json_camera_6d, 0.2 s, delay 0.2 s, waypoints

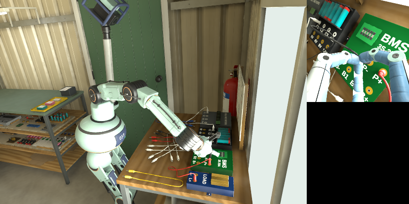R 277 237 999, 56 36 75, -8 92 -39, 0, tips 0 -5 133, 11 4 132, -6 4 134. Base. Camera 711, -9 -92 -39
{"arm": {"position": [0.277, 0.237, 0.999], "rotation": [0.825, -0.156, -0.544, -0.080, 0.919, -0.385], "gripper": 0.000, "thumb": [0.000, -0.005, 0.133], "index": [0.011, 0.004, 0.132], "middle": [-0.006, 0.004, 0.134]}, "base": [0.000, 0.000, 0.000]}

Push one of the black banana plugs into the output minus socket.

{"arm": {"position": [0.276, 0.244, 1.000], "rotation": [0.905, -0.058, -0.421, -0.276, 0.675, -0.685], "gripper": 0.000, "thumb": [0.000, 0.002, 0.129], "index": [0.005, 0.003, 0.129], "middle": [0.003, -0.002, 0.127]}, "base": [0.000, 0.001, 0.000]}
